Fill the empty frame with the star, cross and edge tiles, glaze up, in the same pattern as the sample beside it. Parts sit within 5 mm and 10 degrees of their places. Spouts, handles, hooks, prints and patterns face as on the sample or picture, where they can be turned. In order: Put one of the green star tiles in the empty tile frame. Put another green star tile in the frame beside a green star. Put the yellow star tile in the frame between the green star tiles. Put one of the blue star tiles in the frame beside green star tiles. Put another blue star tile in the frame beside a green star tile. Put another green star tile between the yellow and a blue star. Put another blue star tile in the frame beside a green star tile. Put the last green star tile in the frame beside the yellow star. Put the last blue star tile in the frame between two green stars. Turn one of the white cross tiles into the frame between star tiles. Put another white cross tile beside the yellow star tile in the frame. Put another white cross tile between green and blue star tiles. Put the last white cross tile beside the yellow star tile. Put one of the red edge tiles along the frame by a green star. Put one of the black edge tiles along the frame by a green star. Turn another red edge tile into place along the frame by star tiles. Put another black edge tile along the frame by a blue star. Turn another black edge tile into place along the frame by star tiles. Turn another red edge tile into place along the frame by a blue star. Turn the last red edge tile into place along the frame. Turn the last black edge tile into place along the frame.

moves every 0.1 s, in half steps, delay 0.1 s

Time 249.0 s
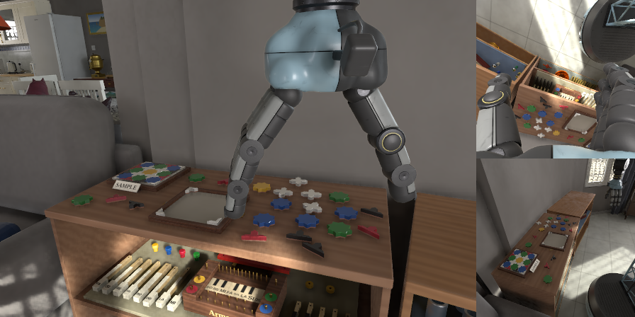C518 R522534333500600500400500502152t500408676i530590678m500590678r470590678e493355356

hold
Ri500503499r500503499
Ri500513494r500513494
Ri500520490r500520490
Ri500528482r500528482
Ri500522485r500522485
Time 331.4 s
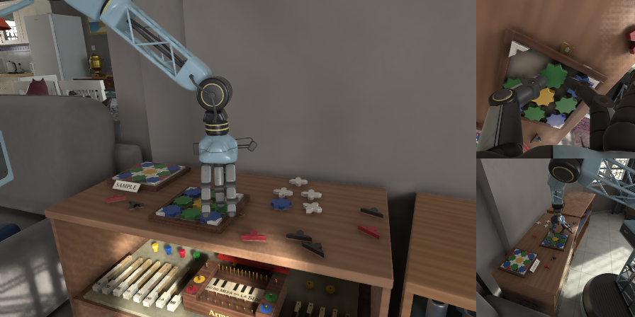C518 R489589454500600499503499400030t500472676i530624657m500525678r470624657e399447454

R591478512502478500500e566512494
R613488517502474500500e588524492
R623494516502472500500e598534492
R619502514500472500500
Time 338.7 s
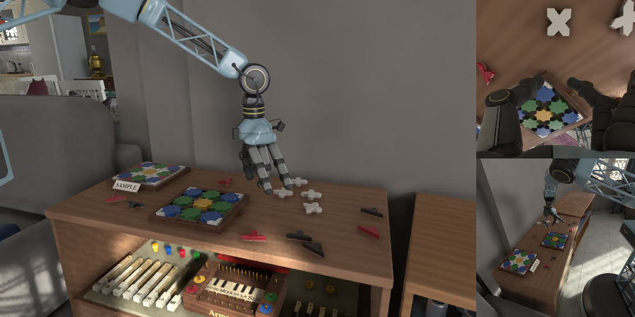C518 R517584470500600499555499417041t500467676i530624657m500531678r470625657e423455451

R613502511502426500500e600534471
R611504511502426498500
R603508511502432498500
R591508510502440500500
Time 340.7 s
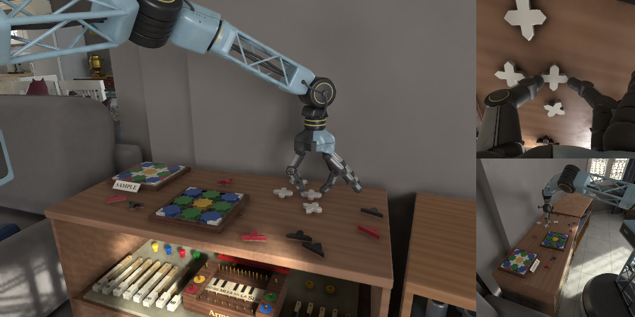C518 R554595474500600500597500476039t500468676i530625657m500531678r470625657e455476441

Rt500505500m500496500
Rt500505500m500501500
Rt500505500m500501500
Rt500502499i500499501m500496499r500499501
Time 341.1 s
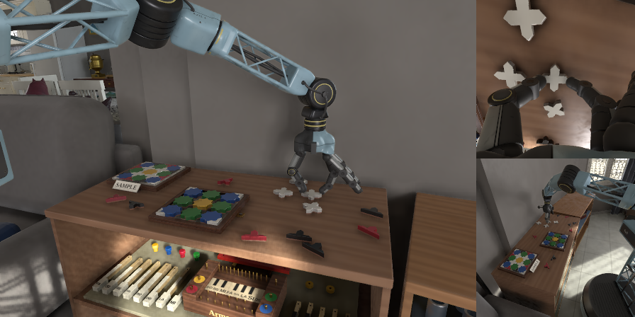C518 R554595474500600500597500476035t500472676i530625657m500530678r470625657e455476441

Rt500504498i500495504m500489497r500495504
R500490500t500507497i500493506m500484496r500493506
R496478498i500493506r500493506
R484462495500492500500i500492506r500492506
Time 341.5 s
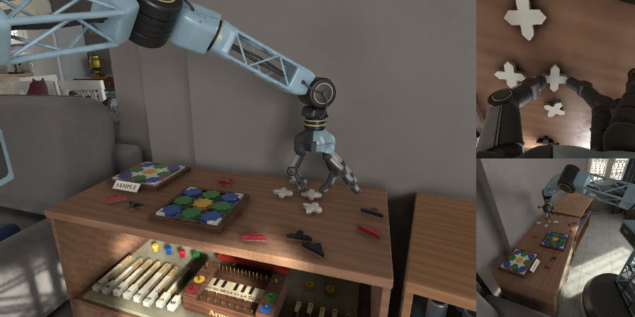C518 R554594474500600500597500476034t500471676i530619662m500529678r470619662e454474441

R467458490500482500500i500492506r500492506
R441462484500468500500i500492506r500492506
R418474473500456500500i500492505r500492505e437418512
R396484467500446500500i500492505r500492505
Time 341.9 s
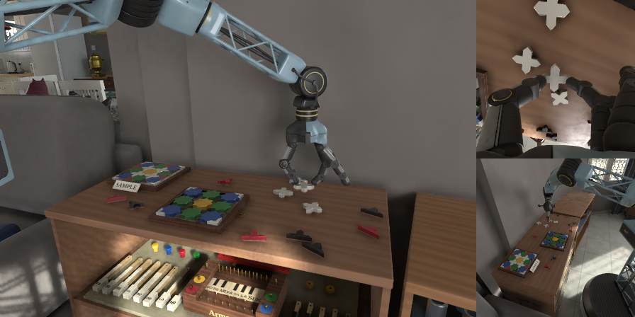C518 R543586471500600501600500497034t500471676i530610669m500529678r470610668e445460443

R385494464498440500500i500492505r500492505
R381498462498436500500i500492505r500492505
R379500462498436500500e443418488
R379500462498436500500e447422483
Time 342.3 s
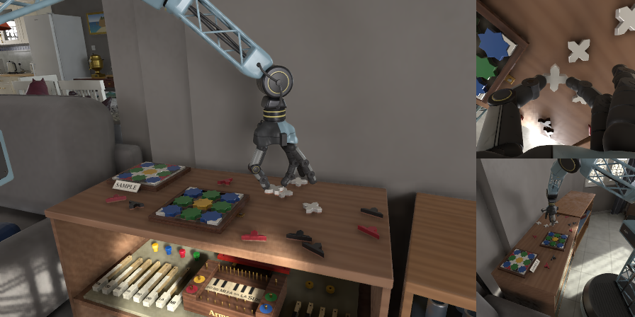C518 R519586463501600501592499540034t500471676i530601674m500529678r470601674e433441441

R379500462498436500500e454426477
R379500462498436502500
R381502462498438502500
R389506465498442500500
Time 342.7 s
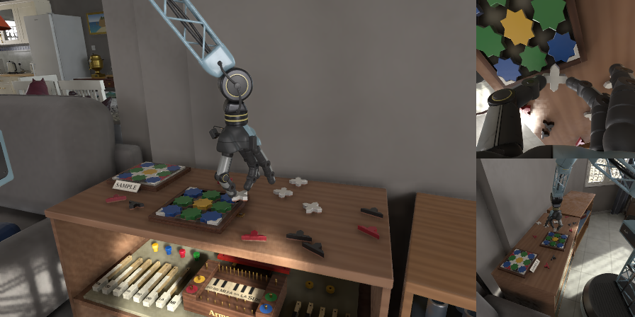C518 R494586455501600501564499577034t500471676i530599675m500529678r470599675e425425435

R404510470498448500500
R430510479498462502500
R455508485498476502500
R477504491498488502500
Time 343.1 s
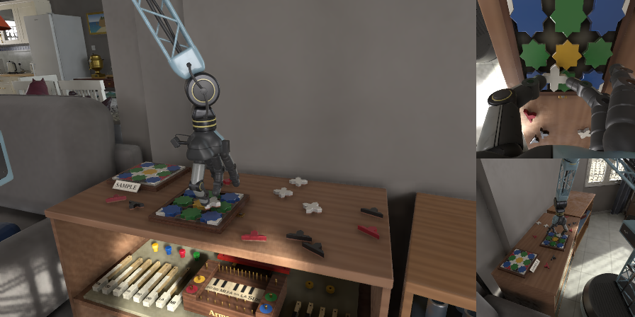C518 R478588450501600501539499592034t500471676i530599675m500529678r470599675e423418430

hold
R500500500
hold
hold
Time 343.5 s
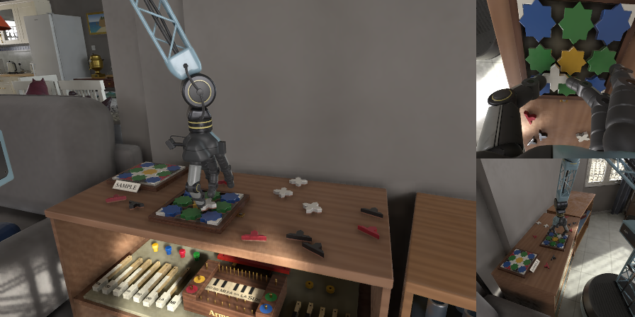C518 R477588450500600500537500593034t500471676i530599675m500529678r470599675e423418430

R500504500
R498508502
R498510502
R500510500
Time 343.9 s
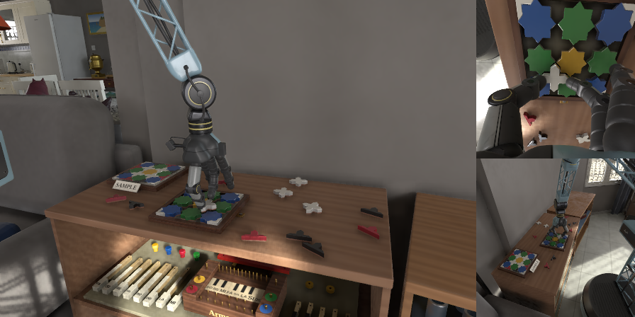C518 R477590450500600500537500593034t500471676i530599675m500529678r470599675e423419431

R500510500e498508506
R500508500
R498508500
R500508500
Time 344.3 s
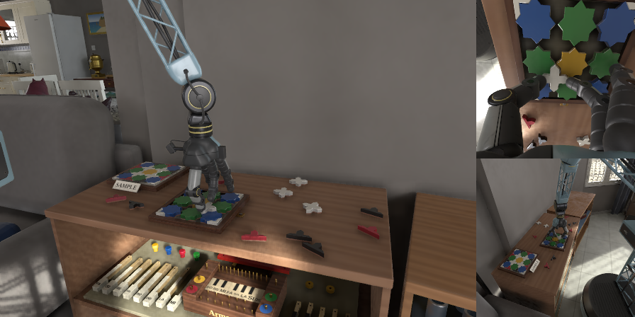C518 R477592450500600500537500593034t500471676i530599675m500529678r470599675e424421432

hold
R500502500
hold
hold
Ri500501499r500501499
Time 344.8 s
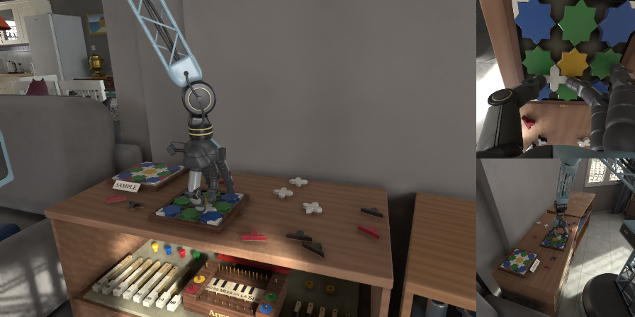C518 R477593450500600500537500593034t500471676i530599675m500529678r470599675e424421432

R500498500t500506498i500507496m500489497r500507496
Rt500501500i500518488m500496499r500514491
R500498500t500497500i500519487m500501500r500523484
R500492500t500496500i500515489
R502484500t500496500i500512490r500513490
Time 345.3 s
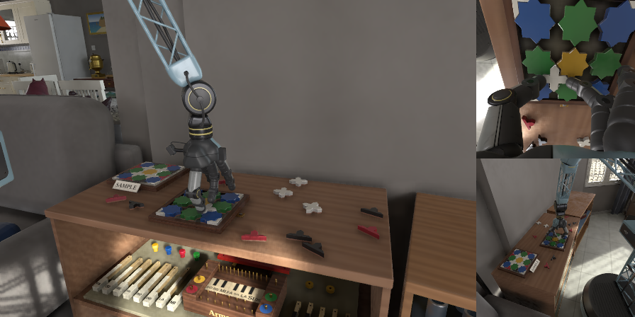C518 R477592450500600500537500593036t500470676i530617663m500529678r470619662e424421432

R516474501500492500500t500498500
R534468502500482500500t500499500i500505496m500501500
R566470504500468500500t500499500m500502500
R592478504500454500500
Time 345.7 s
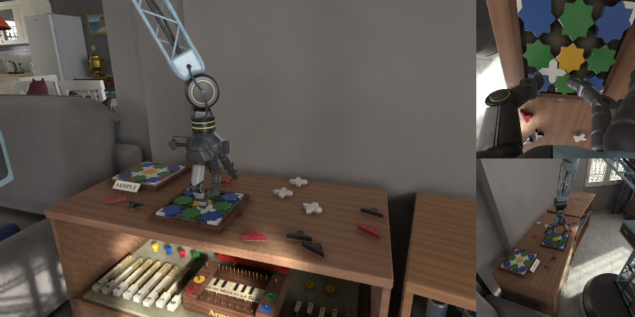C518 R481587451500600500529500596039t500468676i530625657m500530678r470624657e426419429

R617486506500442500500m500501500e573520481
R629492505500434500500
R633496507500432498500
R635500505500432498500
